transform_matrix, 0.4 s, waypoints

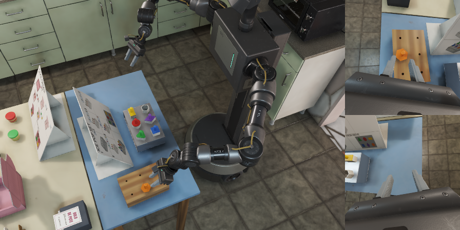R 579 -292 186, 56 17 -81, 28 -96 0, 52. L 678 441 139, 58 -10 -81, -17 -99 0, 35. Camera 819 1013 1501, -21 -53 -82, -94 35 2
right matrix: 0.779 0.279 0.561 0.579 0.224 -0.960 0.166 -0.292 0.585 -0.003 -0.811 0.186; gripper: 0.052
left matrix: 0.798 -0.166 0.580 0.678 -0.136 -0.986 -0.095 0.441 0.588 -0.003 -0.809 0.139; gripper: 0.035

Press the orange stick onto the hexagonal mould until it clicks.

left matrix: 0.799 -0.158 0.581 0.695 -0.129 -0.987 -0.090 0.437 0.588 -0.003 -0.809 0.117
